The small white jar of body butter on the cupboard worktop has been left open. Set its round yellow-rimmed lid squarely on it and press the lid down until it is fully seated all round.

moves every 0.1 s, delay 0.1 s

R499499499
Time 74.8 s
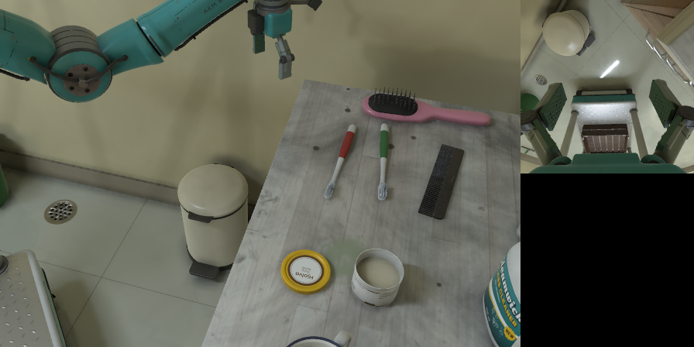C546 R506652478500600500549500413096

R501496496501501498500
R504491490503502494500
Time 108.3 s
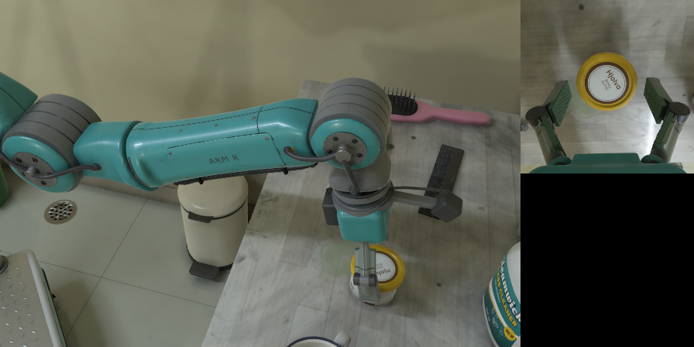C546 R538640347525597493473500404086

R492466502
R494474502
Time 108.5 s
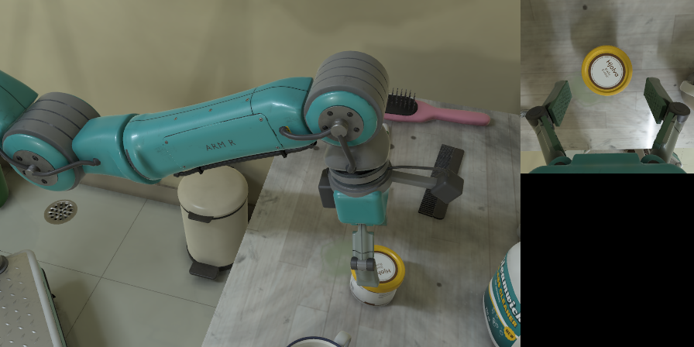C546 R536632348525597493473500404086

R496485501
hold
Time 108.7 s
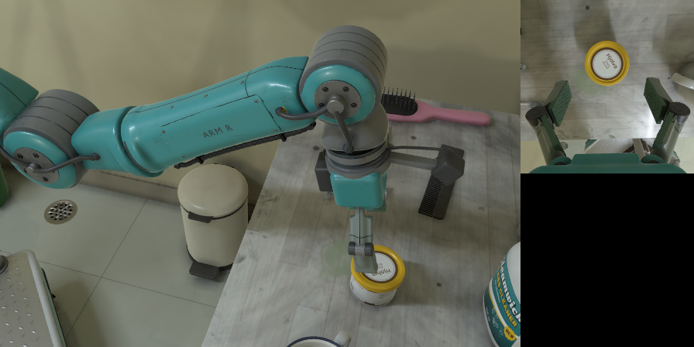C546 R535626348525597493473500404086

hold
hold
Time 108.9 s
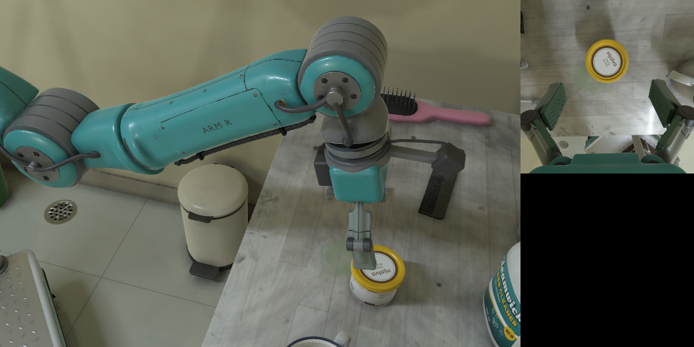C546 R535625348525597493473500404096

hold
hold
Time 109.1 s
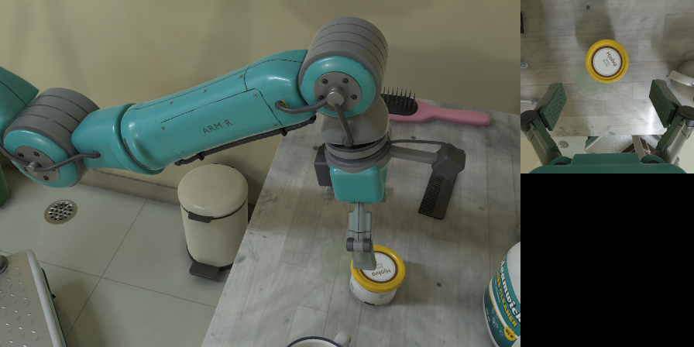C546 R535625348525597493473500404096

hold
hold
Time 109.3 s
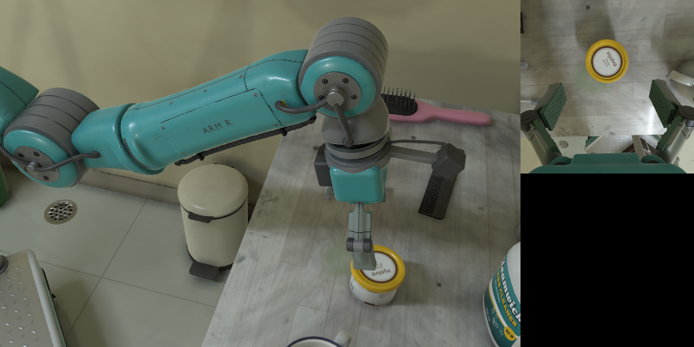C546 R535625348525597493473500404096

hold
hold
